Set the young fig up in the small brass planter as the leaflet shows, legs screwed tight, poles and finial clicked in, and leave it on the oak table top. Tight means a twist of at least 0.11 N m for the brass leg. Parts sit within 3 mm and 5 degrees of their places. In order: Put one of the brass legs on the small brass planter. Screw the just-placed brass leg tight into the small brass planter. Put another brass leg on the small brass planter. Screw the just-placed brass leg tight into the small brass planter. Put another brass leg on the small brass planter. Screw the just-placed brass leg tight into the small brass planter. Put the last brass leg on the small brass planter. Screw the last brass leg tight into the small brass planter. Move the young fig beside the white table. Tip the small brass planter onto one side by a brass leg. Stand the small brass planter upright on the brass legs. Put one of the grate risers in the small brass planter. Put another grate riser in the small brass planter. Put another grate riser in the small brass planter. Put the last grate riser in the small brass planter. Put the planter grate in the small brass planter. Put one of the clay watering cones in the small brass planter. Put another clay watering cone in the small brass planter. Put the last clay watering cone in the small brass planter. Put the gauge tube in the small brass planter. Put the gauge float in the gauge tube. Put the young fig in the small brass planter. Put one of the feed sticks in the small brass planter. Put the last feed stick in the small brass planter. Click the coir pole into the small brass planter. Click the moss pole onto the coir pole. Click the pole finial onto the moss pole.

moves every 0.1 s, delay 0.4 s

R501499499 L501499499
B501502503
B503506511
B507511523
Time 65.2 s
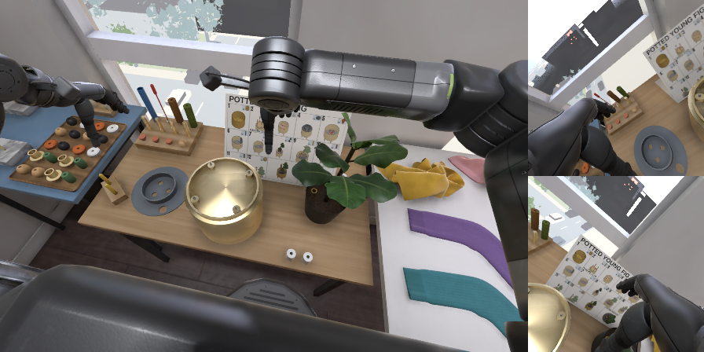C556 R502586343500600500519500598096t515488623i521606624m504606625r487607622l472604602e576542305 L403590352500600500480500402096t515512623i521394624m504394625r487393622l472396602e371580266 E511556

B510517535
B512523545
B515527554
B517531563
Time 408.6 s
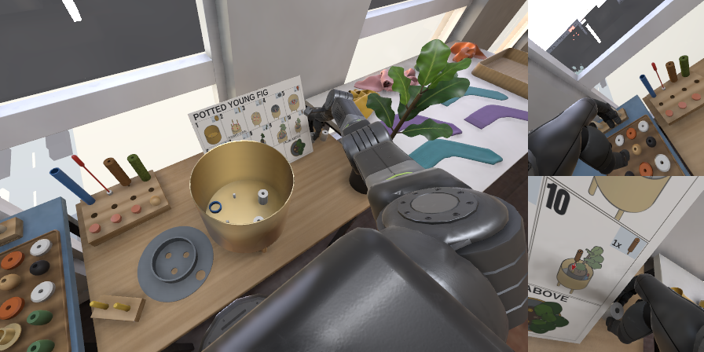C553 R551657426505599483470517594018t515532623i524565625m506566624r491540561l479539556e556585337 L360585282501600499557499418046t515483624i524423626m507423626r490460566l478461559e370533183 E464552

R506440503502516499500
R506434499502520499500t503527489r499501498l500501498
R503432490503521500500
R497434481503521500500
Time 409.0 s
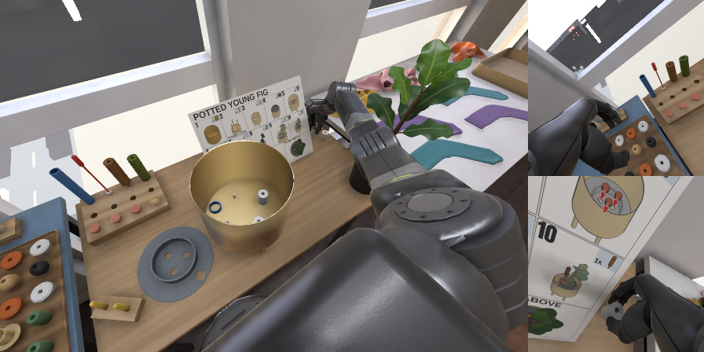C553 R552644427504599484478516596018t515532623i525564625m506566625r491540558l479540553e563586334 L360584282501600499557499418046t515483624i524423626m507423626r490460566l478461559e370533183 E464552

R491439470502519500500t504526490r500502499l500501499
R486444461501516501500
R481452454501513501500
R477458450501511501500
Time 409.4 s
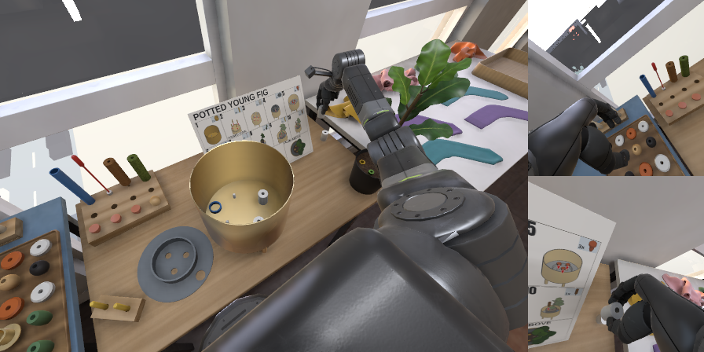C553 R553618424501599488507512599018t514532623i525564625m506566625r490541557l478541551e573584332 L360584282501600499557499418046t515483624i524423626m507423626r490460566l478461559e370533183 E464552

R473464447500510501500t504525490i497486495m500486494e508497497
R470469445500508501500e512485501
R467474444e516475503
R466477444499501500500e515467506
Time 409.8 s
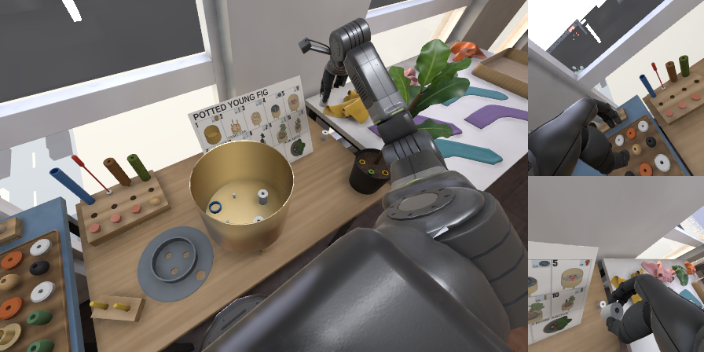C553 R547599409498600492525509596018t514532623i525564625m506565625r490543556l478542551e578584329 L360584282501600499557499418046t515483624i524423626m507423626r490460566l478461559e370533183 E464552

R469483450e513460507
R471487456e510456508
R473490461e505458509
R474493463e498463510
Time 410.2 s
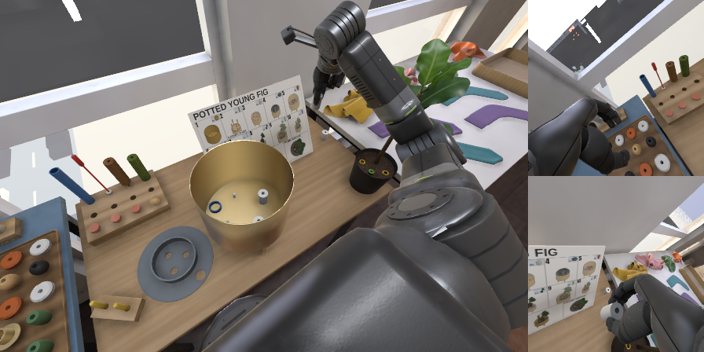C553 R533585384497600494534507594018t514531623i525564625m506565625r490543556l478542551e585575329 L360584282501600499557499418046t515483624i524423626m507423626r490460566l478461559e370533183 E464552

R475494466498500501500e492467511
R474495467e488467512
R471496465e482465514
R467498462e473467517
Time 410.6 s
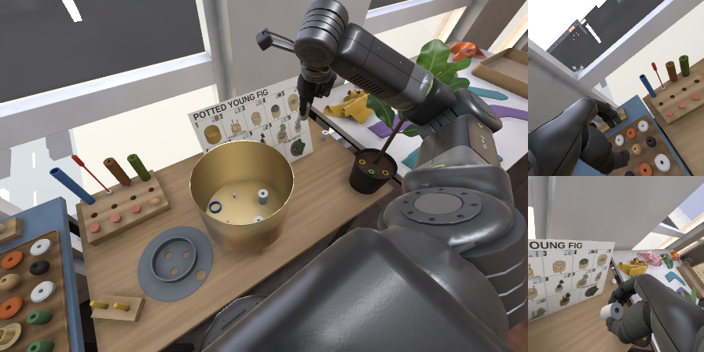C553 R522582368497600494534507594018t514531623i525564625m506565625r490543556l478542551e587562332 L360584282501600499557499418046t515483624i524423626m507423626r490460566l478461559e370533184 E464552

R463500460e462468520
R457506458e447473522
R451513460e436474519
R448524467e431473514
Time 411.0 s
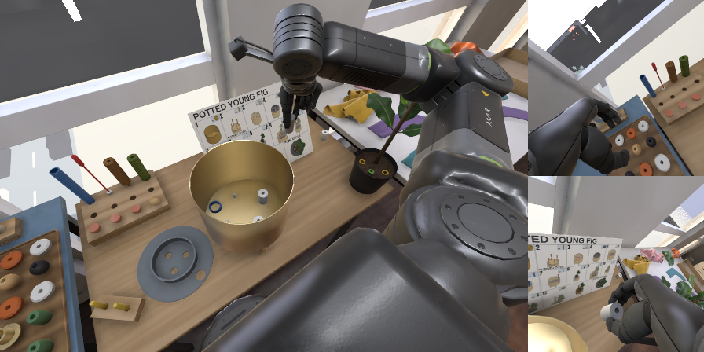C553 R509580352497600493534508594018t514531623i525564625m506565625r490543556l478542551e579545339 L360584282501600499557499418046t515483624i524423626m507423626r490460566l478461559e370533184 E464552

R453536479e437476507
R462547493e451490504
R475553503e465510503
R487552506
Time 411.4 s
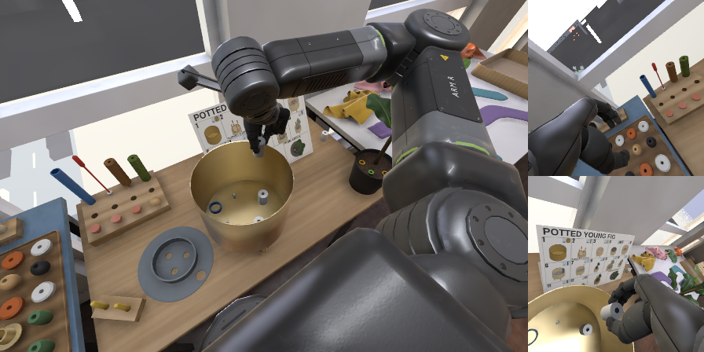C553 R490586336497600493534508594018t514531623i525564625m506565625r490543556l478542551e554533347 L360585282501600499557499418046t515483624i524423626m507423626r490460566l478461559e370533184 E464552

R495544505t505525491i496485495
R499533503
R501522501
R501509500
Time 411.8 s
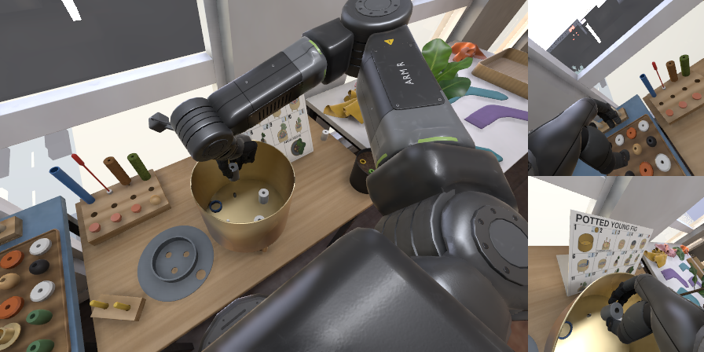C553 R478604335498600492534508594018t514531623i525564625m506565625r490543556l478542551e540532348 L360584282501600499557499418046t515483624i524423626m507423626r490460566l478461559e371533184 E464552

hold
R501499500t502525490i498485495m499488495
hold
hold
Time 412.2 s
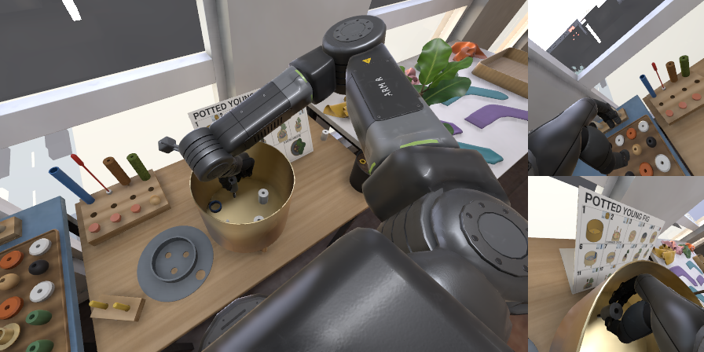C553 R477617335497600492534508594019t517531624i523564625m506565625r490543556l478542551e536541348 L360584282501600499557499418046t515483624i524423626m507423626r490460566l478461559e370533183 E464552

hold
Rt501526490m500487494
R502499500
hold
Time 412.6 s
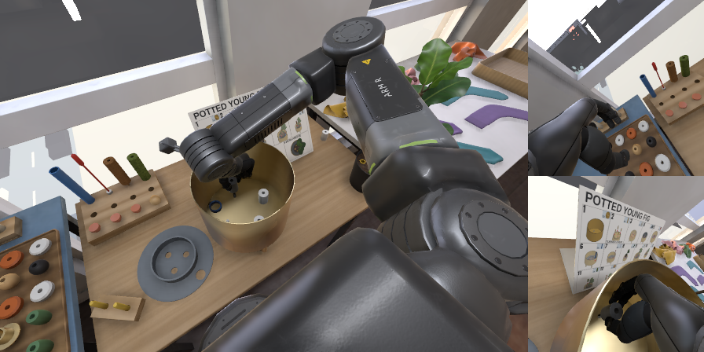C553 R477617336497600492534508594018t517531624i523564625m505564625r490543556l478542551e536541349 L360584282501600499557499418046t515483624i524423626m507423626r490460566l478461559e371533183 E464552

hold
Rt501525490
hold
hold
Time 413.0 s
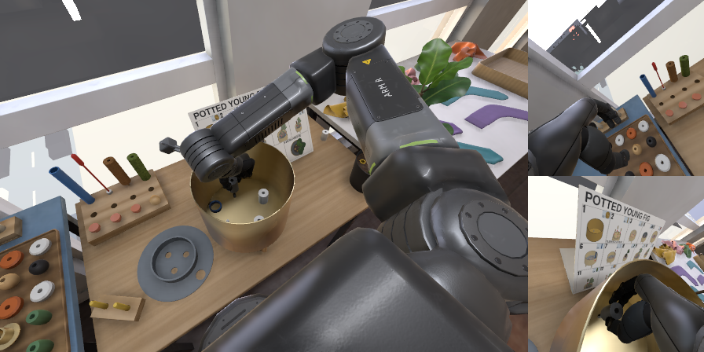C553 R477617336497600492534508594018t516531624i523564625m505565625r490543556l478542551e536541349 L360584282501600499557499418046t515483624i524423626m507423626r490460566l478461559e371533183 E464552

R502501499
R501503499
R501505499500500501500
R501505499
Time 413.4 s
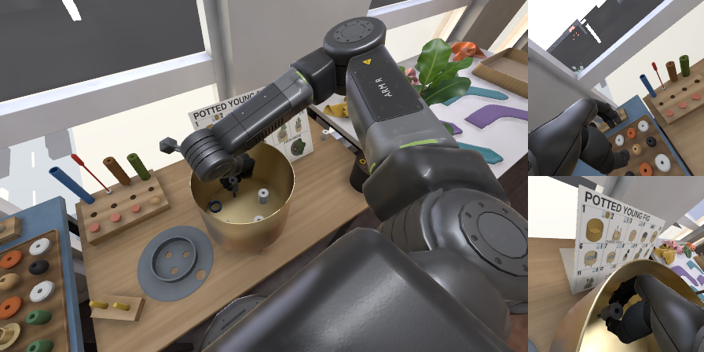C553 R477617336497600492534508594018t515531624i523564625m505565625r490543556l478542551e536541349 L360584282501600499557499418046t515483624i524423626m507423626r490460566l478461559e371533183 E464552

R502505499500500501500
R501504499500500502500
R501504500
R501504500
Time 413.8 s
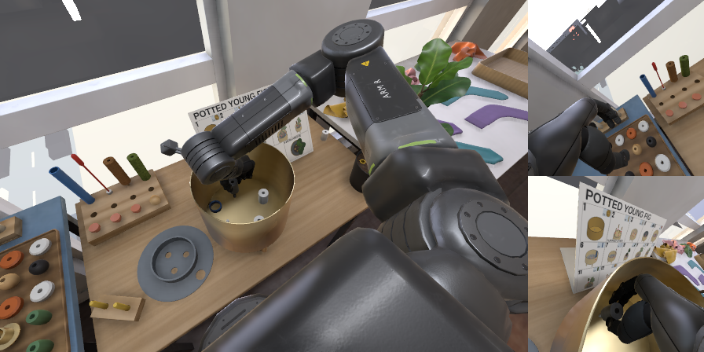C553 R477619335496600492534509594018t515531624i523564625m505565625r490543556l478542551e536542349 L360584282501600499557499418046t515483624i524423626m507423626r490460566l478461559e371533183 E464552

R501505499
R501505499t501524491
R501504500e497501499
R501504500e496499499
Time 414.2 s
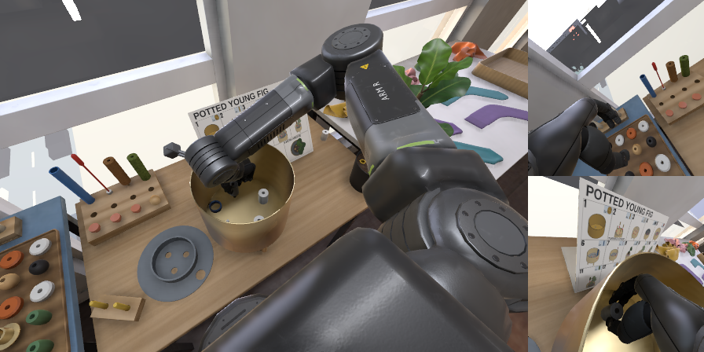C553 R477621335494600492534509594018t515531624i523564625m505565625r490543556l478542551e537544349 L360584282501600499557499418046t515483624i524423626m507423626r490460566l478461559e370533183 E464552

R501504500
R501505500
R501504500
R501504499
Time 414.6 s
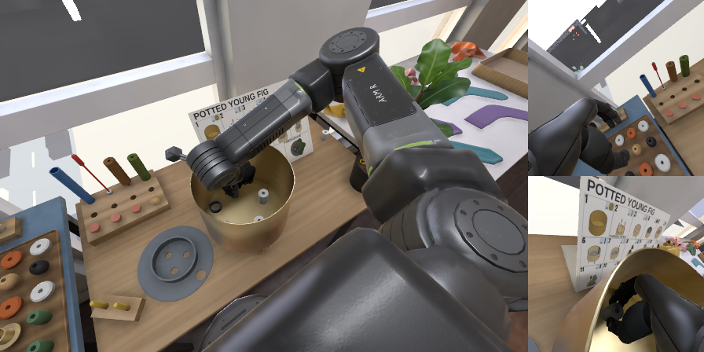C553 R477624335494600492534509594018t513531623i523564625m505565625r490543556l478542551e536545349 L360584282501600499557499418046t515483624i524423626m507423626r490460566l478461559e370533183 E464552

R501505499
R501505500
R501503500
hold
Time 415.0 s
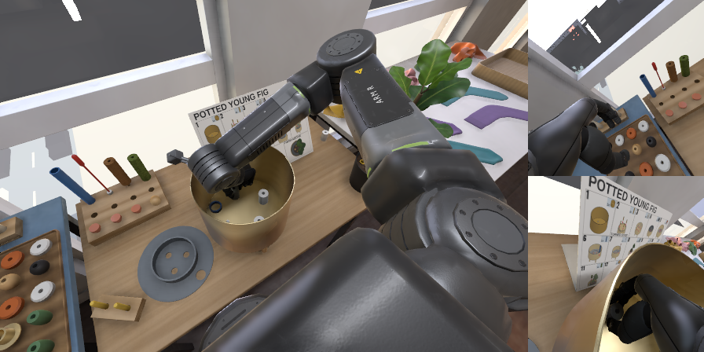C553 R477626335494600492534509594018t513531623i523564625m505565625r490543556l478542551e535546349 L360585282501600499557499418046t515483624i524423626m507423626r490460566l478461559e370533183 E464552

Rt503524491i498486495m501487495
hold
hold
R501501500t502517495i498490497m500491497
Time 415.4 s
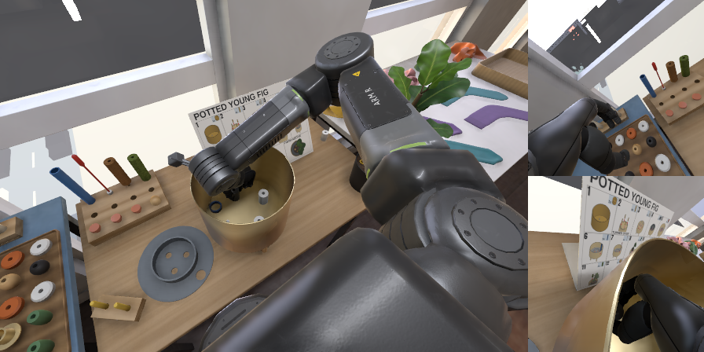C553 R477628335494600492534509594018t513531624i523564625m505565625r490543556l478542551e535547349 L360584282501600499557499418046t515483624i524423626m507423626r490460566l478461559e370533184 E464552

R501502500t501505499i499497499m500497499
Rt500499500i500501500m499500500
R501500499t500499500i500502500m500501500
R501493499t500499500i500502500m500502500
